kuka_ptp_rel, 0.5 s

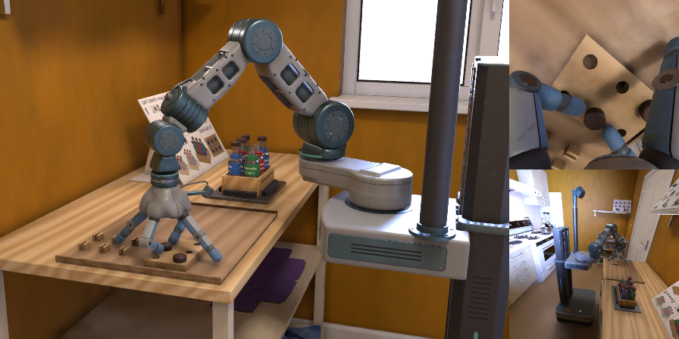R joints 25 -68 36 104 0 39 -41, 495 203 812, 0 0 -100, 10 100 0, 38, tips 0 -28 128, 124 0 138, 0 29 127, -124 0 138. Torso joints 570. Base. Camera -69 1365 1331, 29 -93 -25, -95 -30 1

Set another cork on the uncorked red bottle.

PTP_REL {A1 -0.33, A2 0.42, A3 0.28, A4 0.13, A5 -0.03, A6 -0.43, A7 -0.07}
GRIP(35.6)
SET_thumb({thumb_x 0.0, thumb_y 2.6, thumb_z -0.1})
SET_middle({middle_x 0.0, middle_y -2.4, middle_z 0.1})
